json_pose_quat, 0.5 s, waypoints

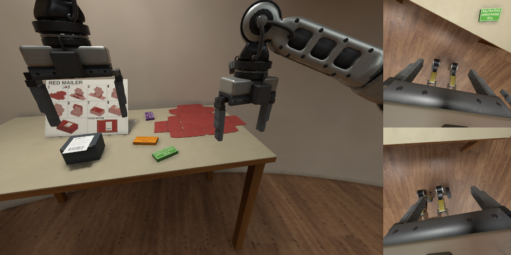R 379 -261 234, 0 0 -100, 0 -100 0, 110. L 463 49 288, 0 0 -100, 0 -100 0, 110. Base. Head -22 27. Camera 125 -34 401, 83 -33 -45, -37 -93 0
{"right": {"position": [0.379, -0.261, 0.234], "rotation": [0.001, -1.000, 0.000, -0.001], "gripper": 0.110}, "left": {"position": [0.463, 0.049, 0.288], "rotation": [0.000, 1.000, 0.000, 0.000], "gripper": 0.110}, "base": [0.000, 0.000, 0.000], "head": [-0.378, 0.464]}

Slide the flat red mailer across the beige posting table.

{"left": {"position": [0.463, 0.048, 0.288]}, "base": [0.038, -0.006, -0.285]}
